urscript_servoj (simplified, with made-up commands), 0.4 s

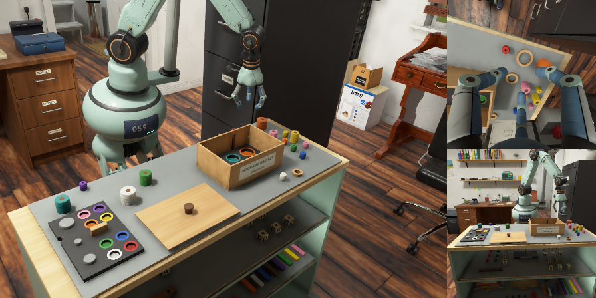R joints -40 20 112 3 41 -43, 314 314 946, -7 11 -99, 18 98 10, 55, tips 0 -36 147, 31 18 147, -31 18 147. Torso joints 267. Base. Camera 1259 -538 1506, -67 53 -52, 59 81 6
servoj([-0.6930, 0.3532, 1.9528, 0.0596, 0.7071, -0.7555])
rq_move(156)
set_thumb([0.000, -0.036, 0.147])
set_index([0.031, 0.018, 0.147])
set_middle([-0.031, 0.018, 0.147])
set_torso([0.267])
set_base([0.000, 0.000, 0.0000])

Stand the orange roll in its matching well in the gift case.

servoj([-0.7735, 0.5311, 1.7844, 0.1758, 0.7168, -0.6905])
set_thumb([0.000, -0.035, 0.147])
